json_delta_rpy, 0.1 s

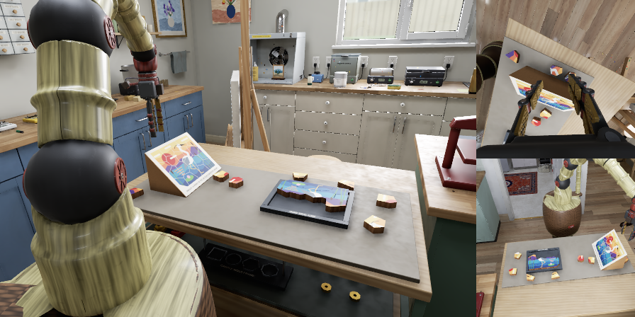R 704 156 1049, -1 -1 -100, 99 14 -1, 58. Base. Camera -326 -277 1359, 92 11 -38, 11 -99 -3

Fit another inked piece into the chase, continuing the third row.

{"arm": {"position": {"x": 1.4, "y": 5.0, "z": -13.0}, "rotation": {"roll": -0.2, "pitch": -0.1, "yaw": -0.2}}}
